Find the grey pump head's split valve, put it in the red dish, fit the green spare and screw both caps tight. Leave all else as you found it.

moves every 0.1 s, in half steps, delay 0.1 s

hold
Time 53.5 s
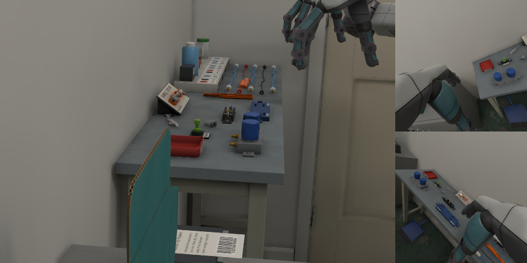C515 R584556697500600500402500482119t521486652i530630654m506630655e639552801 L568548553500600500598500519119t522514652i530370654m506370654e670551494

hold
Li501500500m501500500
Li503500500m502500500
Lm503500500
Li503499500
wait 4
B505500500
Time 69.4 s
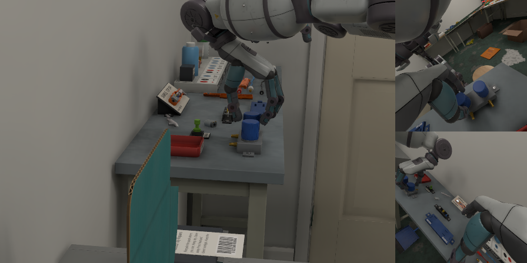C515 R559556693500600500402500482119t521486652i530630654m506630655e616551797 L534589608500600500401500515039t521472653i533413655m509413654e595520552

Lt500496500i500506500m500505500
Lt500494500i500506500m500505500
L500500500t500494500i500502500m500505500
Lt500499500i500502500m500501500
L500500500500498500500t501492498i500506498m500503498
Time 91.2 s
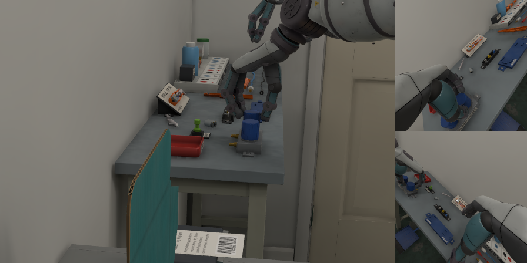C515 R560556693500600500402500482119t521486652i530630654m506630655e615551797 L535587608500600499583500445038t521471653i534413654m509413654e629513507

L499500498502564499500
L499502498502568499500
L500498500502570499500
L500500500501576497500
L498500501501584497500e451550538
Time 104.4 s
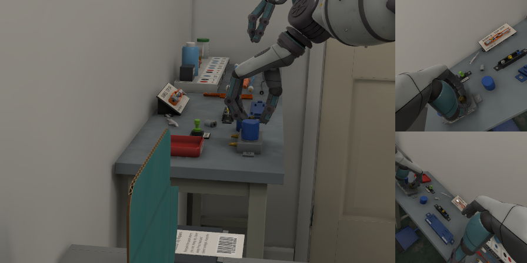C515 R560556693500600500402500482119t521486652i530630654m506630655e615552797 L535590608500600500600500491023t522465653i534421654m509422654e625512510

Lt500497500i500505500m500505500
Lt500496500i500505500m500505500
Lt500496500i500505500m500505500
Lt500496500i500505500m500505500
Lt500496500i500505500m500505500
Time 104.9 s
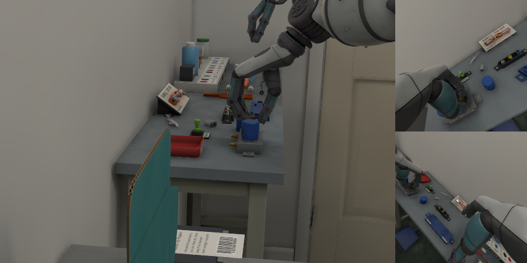C515 R560556693500600500402500482119t521486652i530630654m506630655e615552797 L535590608500600500600500491011t521460653i534428655m509430655e625512510

Lt500496500i500505500m500505500
Lt500496501i500501500m500501500
Lt500498499i499502499m500501499
Lt501494498i499504498m500503498
L500498500t501490496i499506498m500506497
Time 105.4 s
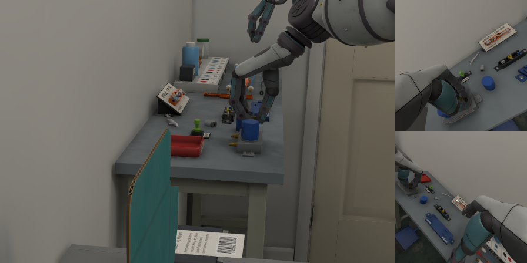C515 R560556693500600500402500482119t521486652i530630654m506630655e615552797 L535590608500600500600500491005t521457653i534431655m509433655e625512510

L500486500i499506498
L500470500t501490497i498507498m499506498
L500460500
L496456498e508478502
L484454489m500504498e508474505
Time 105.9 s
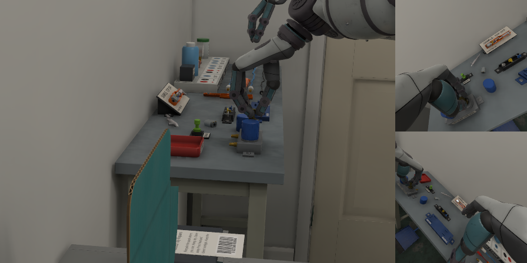C515 R560556693500600500402500482119t521486652i530630654m506630655e615552797 L535583608500600500600500491002t522456652i534432655m509436654e627509510

L468456483
L450470473
L435484465
L417496455e483512511
L407500450e477512517
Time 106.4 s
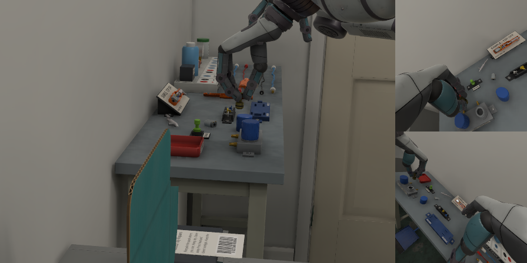C515 R560556693500600500402500482119t521486652i530630654m506630655e615552797 L523575601500600500600500491002t522456653i533432655m509436654e625509512

L406502448e476514518
L412504451e472518520
L428512460e473524517
L443524470e478522514
L464532480
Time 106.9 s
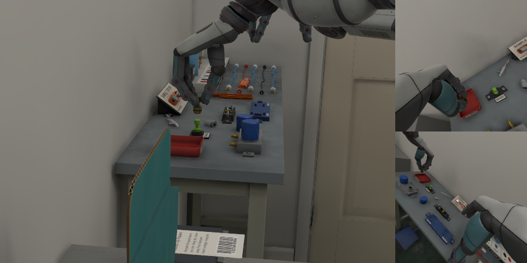C515 R559556693500600500402500482119t521486652i530630654m506630655e615551797 L501577589501600500600499491002t522456653i533432655m509436654e618513517

L482536490
L493524497
hold
hold
hold
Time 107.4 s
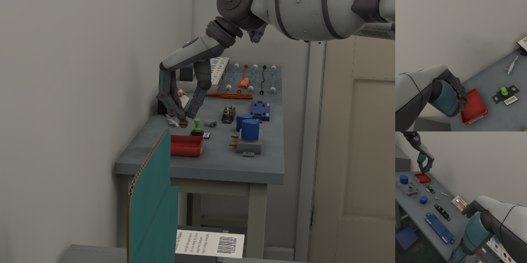C515 R559556693500600500402500482119t521486652i530630654m506630655e615551797 L497583587500600500600500491002t522456653i533432655m509436654e617516517

L500518500
L500534500
L500548500
L500548500e496514500
L500542500t499490497m500503498
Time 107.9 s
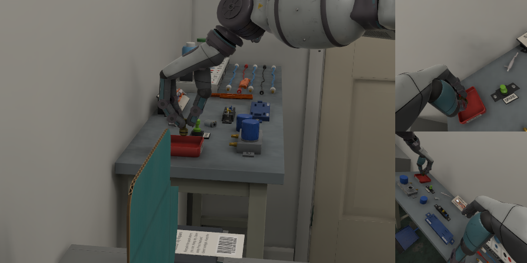C515 R559556693500600500402500482119t521486652i530630654m506630655e615552797 L497590587500600500600500491002t522456653i533432655m509436654e616520517

L500524500
L500512500
hold
hold
Lt500494498i499505498m499502499
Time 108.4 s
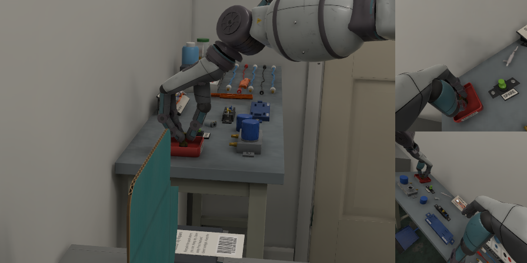C515 R560556693500600500402500482119t521486652i530630654m506630655e615552797 L497595587500600500600500491002t521456652i533432655m509435654e616521517

Lt500498500i500502500m500501500
Lt500501500i500499500m500499500
hold
Lt500501500i500499500m500499500
Li500499500m500498500
Lt500503500i499497500m500496500
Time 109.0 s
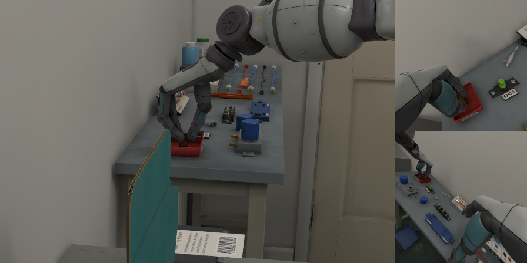C515 R560556693500600500402500482119t521486652i530630654m506630655e615552797 L497595587500600500600500491006t521458653i534430655m509434654e616521517

L500496500t500507500i500489500m500489500
L500486500t500510500i500485500m500483500
L500476500i500490499m500487500
L500468500i500497499m500493500
L501464502t500501500
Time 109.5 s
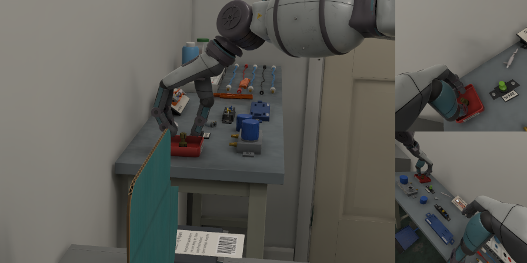C515 R560556693500600500402500482119t521486652i530630654m506630655e615552797 L497591587500600500600500491030t521468653i533417654m509417654e616520517

L503456508t500499500e503476505
L505450518e503472508
L509454532e495474515
L512468545e491476520
L513484558
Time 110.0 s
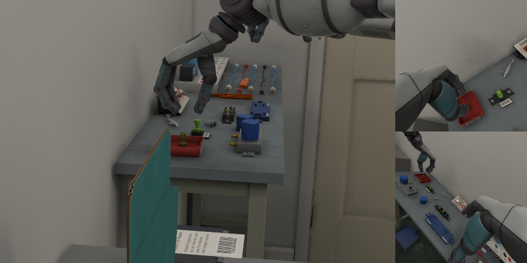C515 R560556693500600500402500482119t521486652i530630654m506630655e615552797 L499580593500600500600500491029t521467653i534418654m509417654e616514520

L516492570
L522498583
L521500586e477484538
L518500574e480482536
L511500552
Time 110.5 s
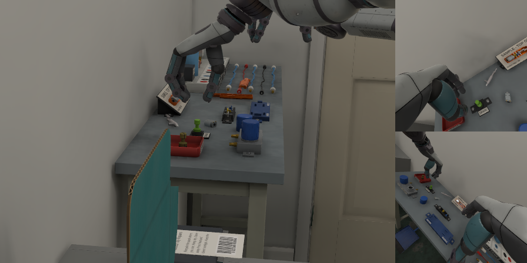C515 R560556693500600500402500482119t521486652i530630654m506630655e615552797 L504578613500600500600500491029t521467653i534418654m509417654e610510528

L506500525
hold
hold
hold
L501518502
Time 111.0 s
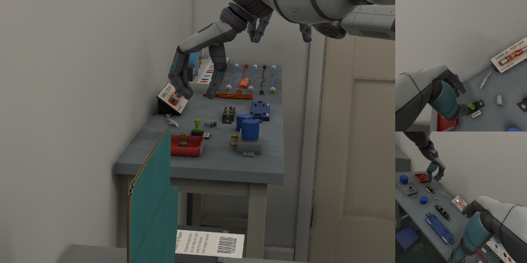C515 R560556693500600500402500482119t521486652i530630654m506630655e615552797 L505578616500600500600500491029t521467653i534418654m509417654e610509530

L501536502
L502558499e491522501
L501564497e491522501
L500554500
L500536500
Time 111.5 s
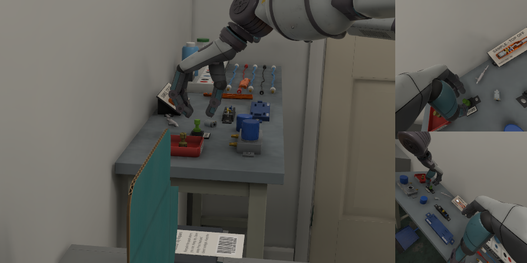C515 R559556693500600500402500482119t521486652i530630654m506630655e615551797 L505591617500600500600500491029t521467653i534418654m509417654e608515530

L502522499
L500510500
L500506500
hold
L500502500
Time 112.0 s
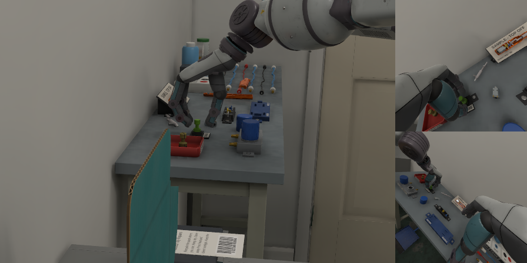C515 R560556693500600500402500482119t521486652i530630654m506630655e615551797 L505595616500600500600500491029t521467653i534418654m509417654e607517530

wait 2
Lt500498500i500503500m500503500
Lt500496500i500504500m500504500
Li500504500
Lt500497500i500504500m500504500
Lt500497500i500504500m500504500
